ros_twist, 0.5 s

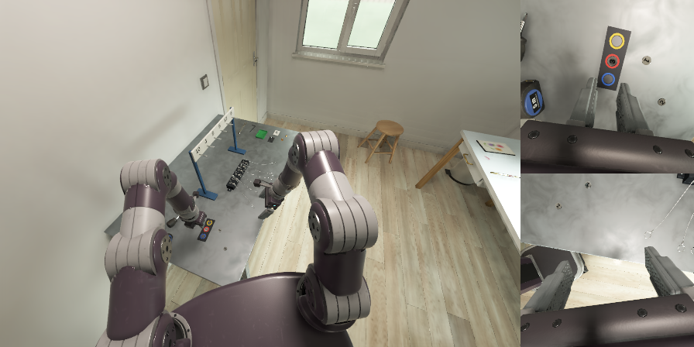R 459 -142 1026, 17 40 -90, 96 -27 6, 94. L 494 154 937, 16 -1 -99, -46 -88 -6, 28. Camera 20 -20 1760, 64 -16 -75, -25 -97 0

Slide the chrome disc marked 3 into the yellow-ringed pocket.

right_twist: {linear: {x: 0.000, y: 0.000, z: 0.000}, angular: {x: 0.00, y: 0.00, z: 0.00}}
right_gripper: {position: 0.094}
left_twist: {linear: {x: 0.042, y: -0.035, z: -0.082}, angular: {x: 0.02, y: 0.29, z: -0.03}}
left_gripper: {position: 0.028}
